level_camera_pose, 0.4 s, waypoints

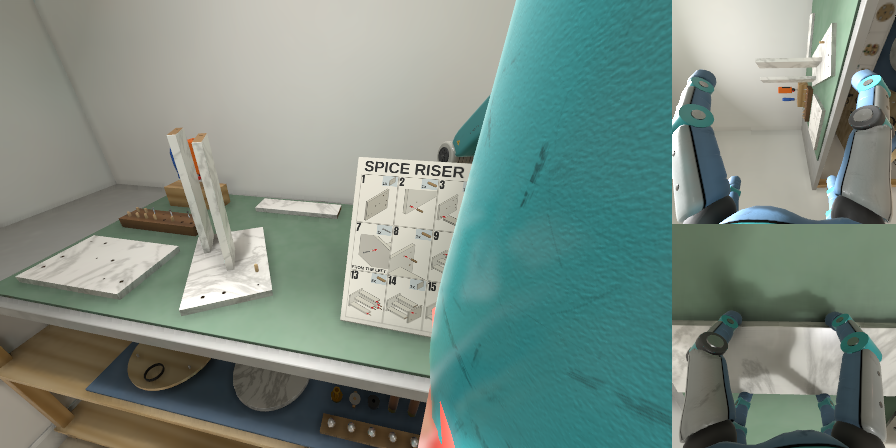R 294 376 622, 0 100 1, -83 1 -56, 116, tips 0 -65 124, 64 0 124, 0 64 124, -64 0 124. L -326 216 23, 2 -1 100, 69 72 -1, 126, tips 0 86 115, 86 0 115, 0 -86 115, -86 0 115. Base. Head -59 30. Camera 399, 0 50 87, 100 0 0
R574594405500600501417501444116t500500500i500500500m500500500r500500500 L419554256502499600569572499126t500500500i500500500m500500500r500500500 B500500500 E500500

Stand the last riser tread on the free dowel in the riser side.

R573587406500600502418501443101t500551494i427500478m500427479r572500478 L419554256503498600569573499126m500499500r500500499
